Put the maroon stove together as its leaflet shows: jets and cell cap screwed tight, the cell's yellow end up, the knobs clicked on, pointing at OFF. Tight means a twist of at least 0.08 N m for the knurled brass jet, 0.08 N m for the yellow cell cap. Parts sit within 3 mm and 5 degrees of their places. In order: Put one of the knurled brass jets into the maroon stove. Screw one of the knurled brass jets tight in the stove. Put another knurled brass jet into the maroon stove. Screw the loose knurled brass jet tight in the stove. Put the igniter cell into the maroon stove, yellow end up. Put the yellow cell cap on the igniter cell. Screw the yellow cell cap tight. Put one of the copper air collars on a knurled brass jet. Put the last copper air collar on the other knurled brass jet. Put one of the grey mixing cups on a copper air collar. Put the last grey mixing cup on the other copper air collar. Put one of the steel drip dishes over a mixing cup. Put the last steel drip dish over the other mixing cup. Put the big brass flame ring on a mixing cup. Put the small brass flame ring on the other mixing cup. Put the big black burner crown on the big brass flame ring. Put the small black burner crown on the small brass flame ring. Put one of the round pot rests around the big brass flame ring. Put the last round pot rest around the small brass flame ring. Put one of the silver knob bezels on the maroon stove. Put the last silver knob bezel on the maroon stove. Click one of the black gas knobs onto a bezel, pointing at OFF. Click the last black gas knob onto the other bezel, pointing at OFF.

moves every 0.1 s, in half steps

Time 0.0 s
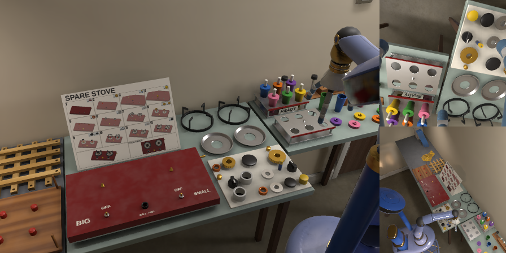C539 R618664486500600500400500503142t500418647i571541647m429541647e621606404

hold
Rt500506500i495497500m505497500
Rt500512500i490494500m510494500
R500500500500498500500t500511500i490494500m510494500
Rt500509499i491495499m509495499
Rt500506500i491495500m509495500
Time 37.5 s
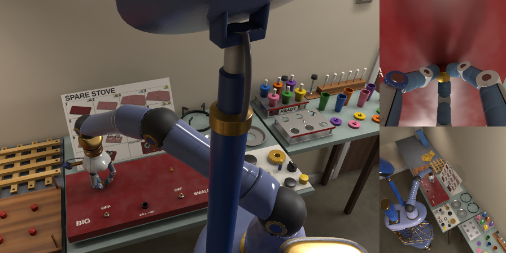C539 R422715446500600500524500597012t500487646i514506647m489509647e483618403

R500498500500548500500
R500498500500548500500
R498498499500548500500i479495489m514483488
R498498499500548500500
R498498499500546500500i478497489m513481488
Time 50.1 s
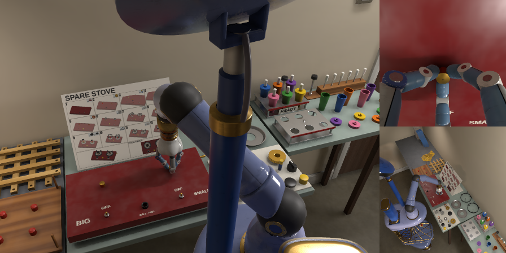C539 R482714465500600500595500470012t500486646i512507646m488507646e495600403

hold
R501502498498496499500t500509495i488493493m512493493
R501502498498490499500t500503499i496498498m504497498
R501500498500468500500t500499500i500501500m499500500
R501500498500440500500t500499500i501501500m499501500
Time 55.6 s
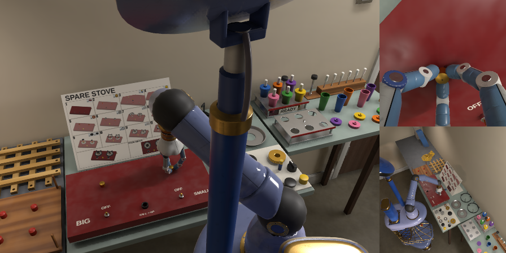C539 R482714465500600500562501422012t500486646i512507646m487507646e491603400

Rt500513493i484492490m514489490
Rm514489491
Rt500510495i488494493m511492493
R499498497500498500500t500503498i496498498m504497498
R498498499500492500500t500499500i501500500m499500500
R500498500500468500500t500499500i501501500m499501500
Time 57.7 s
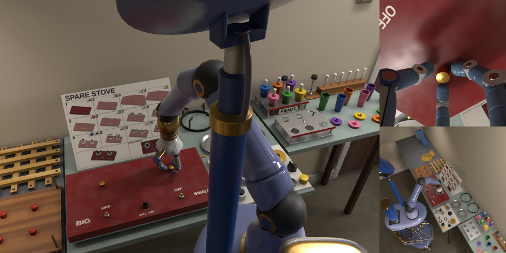C539 R482714465500600500435500576027t500478646i519511647m481511647e514594416

R500500500500378500500
R500500500498378499500
R500500500498376499500
R500500500500378500500
R500498500500378500500e527502517
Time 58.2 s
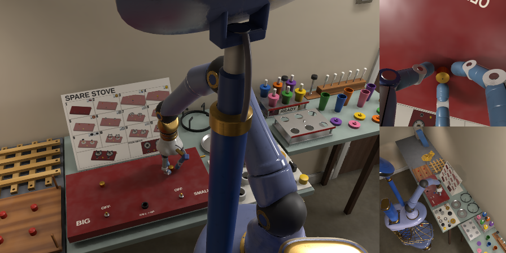C539 R482714465500600500403500475027t500478646i519511647m481511647e522594422

R500498500500378500500t500502500i498499500m503498500
R500500500500380500500t500505500i496498500m505497500
R500500500500390500500
R502500501500428500500t500505500i496498500m505497500
R501500498500474500500t500505500i496497500m505497500
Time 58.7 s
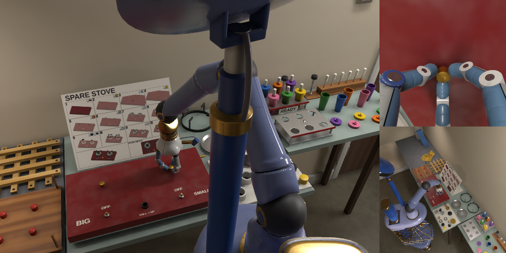C539 R482714465500600500456500410017t500484647i515509647m486508647e529596427

R501500498500522500500t500505500i496497500m505497500
R501500498500558500500t500499500i495497500m501500499
R500500500500592500500t500505497i493497496m508496495
R500500500500612500500t500511494i487494492m514491491
R500500500500622500500t500516492i483492489m519487488
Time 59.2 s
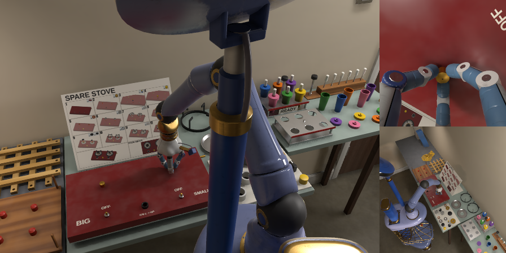C539 R482715465500600500409500460013t500486646i512506646m488508647e525595424

R500498500500624500500
R500498500500624500500t500514493
R500498500500622500500e466496475
R500498500500622500500
R500498500500624500500
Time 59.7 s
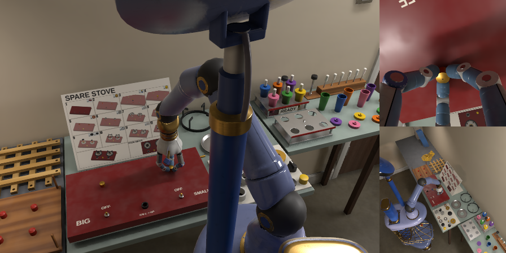C539 R482715465500600500424500564012t500486646i512507646m488507647e516594418

R500498500500624500500
R500498500500622500500
R503498499500622500500
R501498498501624498500
R500498500501622498500
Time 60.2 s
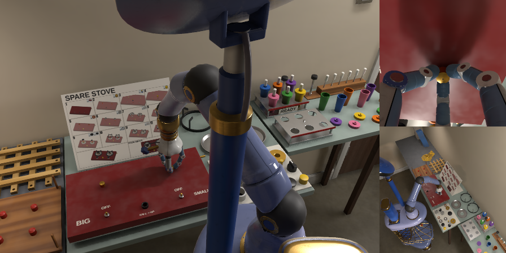C539 R482715465500600500524500597012t500486646i512507646m488507647e509595412

R500498500500624500500e464510474
R503498499500624500500i483492490m517487489
R501498498501622498500
R501498498501622498500
R501498498500622500500
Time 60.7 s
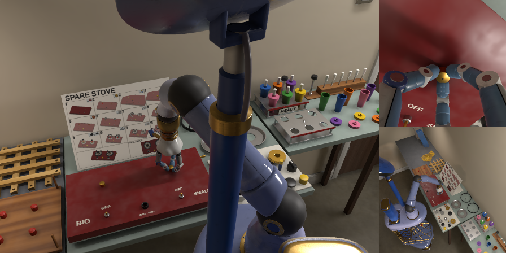C539 R482714465500600500598500521012t500486646i512507646m488507647e500598406

R501498498500624500500
R501498498499622497500
R501498498499622497500
R501498498500616500500
R501498498500580500500
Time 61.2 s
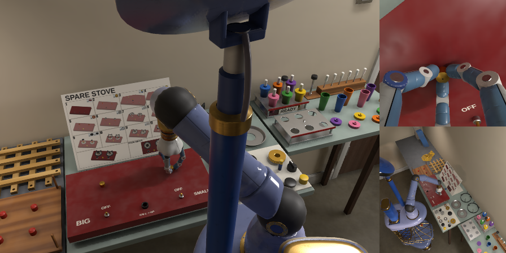C539 R482714465499600500566501425012t500486646i512507646m488506647e492602401

R501498498500538500500
R500498500501512498500
hold
Rt500512494i486494492m514490491
Rt500510495i488495493m512491493
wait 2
R501498498
R501496498
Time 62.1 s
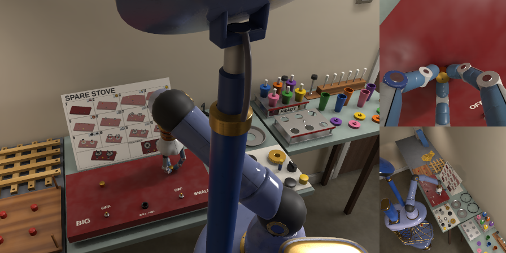C539 R482714465500600500559500419012t500486646i512507646m487506647e491603400

hold
Rt500512494i487493492m514490491
Rt500510495i489494494m512491493
Rt500511495i488494493m513491492
Rt500506498i494497497m507495497
R501496498500498500500t500501500i499500500m501500500
R501496498500482500500t500499500i501501500m499500500e502500501
R500498500499454502500t500499499m499501499
R500498500499424502500t500498499i502501499m498501499
R502498501500398500500t500498499i502501499
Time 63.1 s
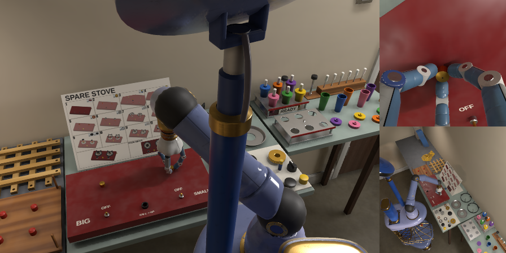C539 R482714465500600500581500441017t500483647i514508646m486507647e493602401

R500500500500382500500t500494500i506503500m495504500
R500500500502378501500t500496500i504502501
R500500500501378503500i503502501
R500498500499378502500
R500498500500376500500e528488520
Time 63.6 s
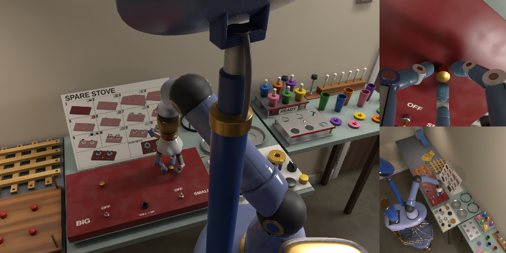C539 R482714465500600500590500544028t500478646i519511647m481511647e501597407

R502500501500376500500
R501500498499376502500
R500498500499378502500
R500498500500378500500
R500500500500378500500
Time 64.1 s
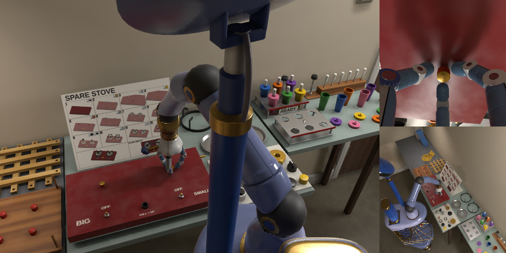C539 R482714465500600500500500600028t500478646i519511647m481511647e509594413

R500500500500376500500
R500500500499378502500
R500500500500378500500
R502500501500376500500
R500500500498376499500e526500519
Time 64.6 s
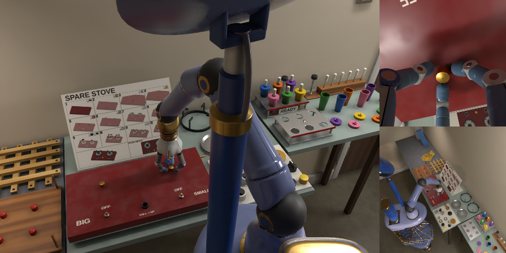C539 R482714465500600501410500544028t500478646i519511647m481511647e518594419

R500500500498378499500
R500500500500378500500
R502498501500378500500
R501498498500378500500
R500500500500378500500
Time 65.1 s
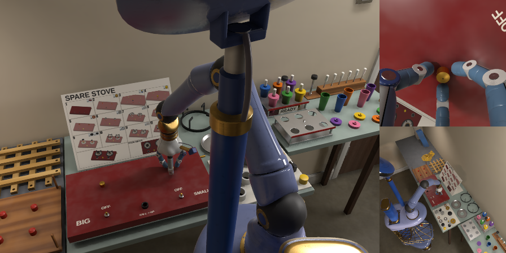C539 R482714465500600500420500439028t500478646i519511647m481511647e525595424

R500500500500402500500t500505500i496497500m505497500
R500500500500446500500
R499500497500480500500t500505500i495497500m505497500
R501500498500494500500t500505500i495497500m505497500
R502500501500514500500t500505500i495498500m505497500
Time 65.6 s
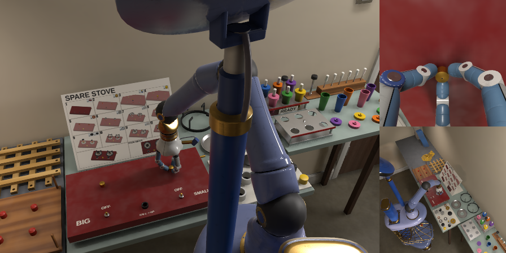C539 R482714464500600500458500409016t500484647i514508647m486508647e529596427

R500498500500544500500t500499500i495497500m501499500
R500500500500576500500t500503498i495498497m505497497
R500500500500602500500t500509496i489494493m512492493
R500500500500618500500t500514493i483492489m518489489
R500500500500622500500t500514493i482491489m519487488
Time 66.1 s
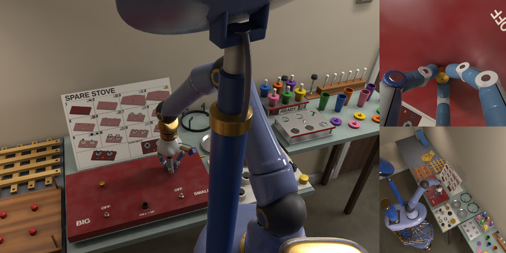C539 R482715464500600500409500459013t500486646i512506646m488509647e524594423

R500498500500622500500m518487488e466494475
R502498501500624500500i483492490m517486488
R502498501500624500500i483493490
R502498501500622500500
R502498501500622500500
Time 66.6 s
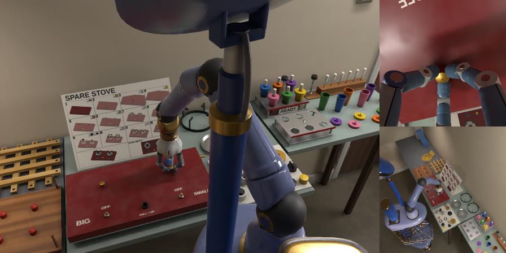C539 R482715465500600500423500564012t500486646i512505646m488509647e516594417

R502498501500624500500
R503498499501624498500
R503498499501622498500i482494490m516485488
R503498499500602500500
R503498499500566500500e481504484
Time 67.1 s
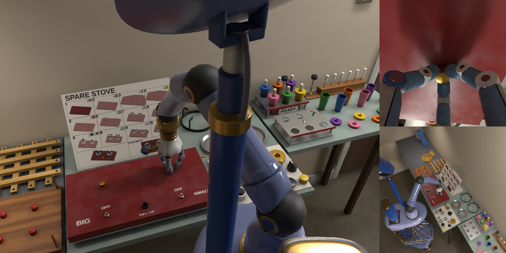C539 R482715465500600500518500598012t500486646i512506646m488508647e508595412

R503498499500532500500
hold
hold
R504498497498526499500i482494490m516484488
R504498497498556499500
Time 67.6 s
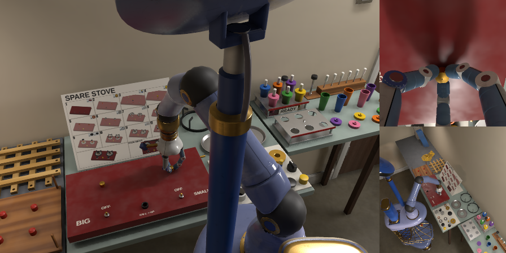C539 R482715465500600500539500592012t500486646i512506646m488508647e506595411

R504498497498570499500
R504498497500570500500
R504498497501562498500
R504498497501554498500
R504498497498548499500
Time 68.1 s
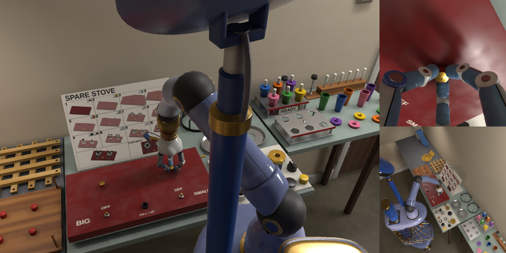C539 R482714465500600500583500555012t500485646i511506646m487507647e502597408

R502498496498548499500
R502498496500548500500
R501498498500548500500
R501498498500546500500
R501498498498544499500
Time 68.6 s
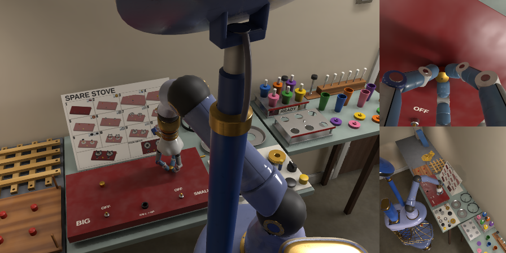C539 R482715465500600500599500515012t500485646i512505646m489508647e499598406

R501498498500536500500i481496490m514483488e486506489
R503498499500524500500
R501498498501518498500
R500500500500496500500i480498490
hold
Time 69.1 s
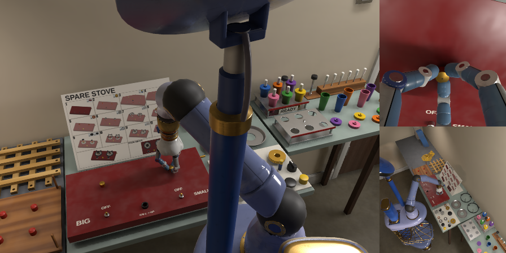C539 R482715465500600500600500497012t500485646i513504646m489508646e497599404

Rt500514493m513482489
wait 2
R501498498500500500500t500509496i488497495m508489494
Rt500501499i498500499m502498499
Rt500499500i501500500m499500500
R500496500t500499500i501501500m499500500
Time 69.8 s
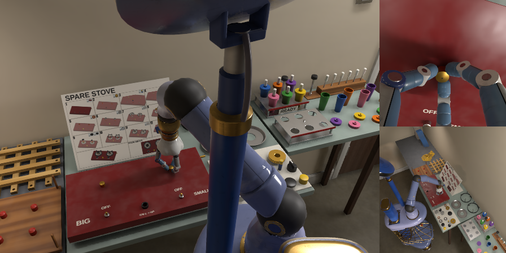C539 R482714465499600500600501501015t500484647i515505647m488509647e498599404

R500484500t500499500i501502500m498500500
R504470500t500498499i501502499m498501499
R523450502t500494499i505504499m493503499
R548438505500498500500t500495500i504504500m494503500
R585444508500496500500m495502500
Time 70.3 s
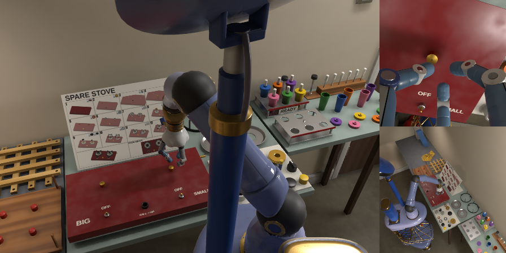C539 R489703466499600501600501502027t500478646i519509646m482511646e502593402

R615458511500494500500t500500501m499500500
R630476511498494499500i500501500m500499500
R636488512498494499500
R638498513498494499500
R638502513500494500500
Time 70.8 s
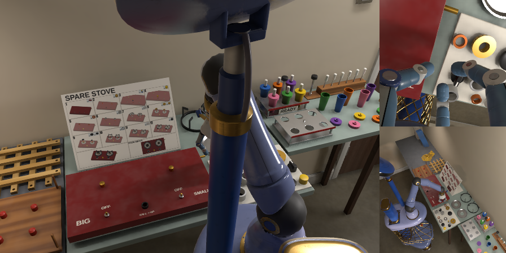C539 R523699469499600500600501507027t500478647i519510646m481511646e518585406

R638506513501494498500
R636510512501494498500
R636514512
R636516512501496498500e547514545
R636518512501494498500
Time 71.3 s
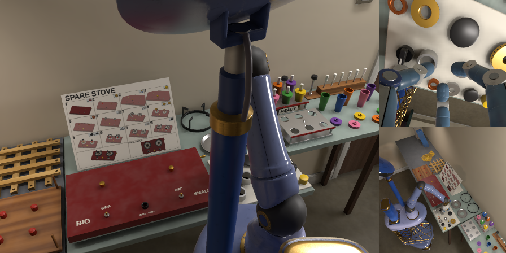C539 R559702473499600500599501512027t500478647i519510646m481511646e532585416

R633518510501494498500
R621518511501494498500
R602516509
R571512505501498498500
R543506503501498498500
